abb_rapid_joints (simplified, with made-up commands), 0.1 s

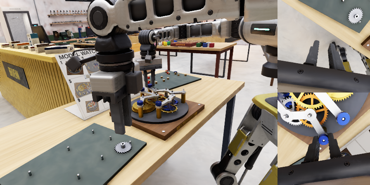R joints 86 45 -87 98 -93 90 133, 464 -203 95, 0 0 -100, 98 17 0, 20. L joints 109 37 -113 70 -72 85 5, 548 265 167, 0 0 -100, -40 -92 0, 22. Torso joints 424. Base. Camera 506 600 363, 1 -93 -36, -100 1 -7
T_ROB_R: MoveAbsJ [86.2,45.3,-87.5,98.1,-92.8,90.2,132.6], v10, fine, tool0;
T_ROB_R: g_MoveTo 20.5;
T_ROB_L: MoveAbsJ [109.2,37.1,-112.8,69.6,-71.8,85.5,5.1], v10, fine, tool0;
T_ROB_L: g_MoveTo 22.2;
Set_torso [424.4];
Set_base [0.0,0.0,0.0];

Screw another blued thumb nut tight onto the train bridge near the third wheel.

T_ROB_R: MoveAbsJ [86.1,45.3,-87.4,98.1,-92.8,90.2,133.7], v10, fine, tool0;
T_ROB_R: g_MoveTo 0.0;
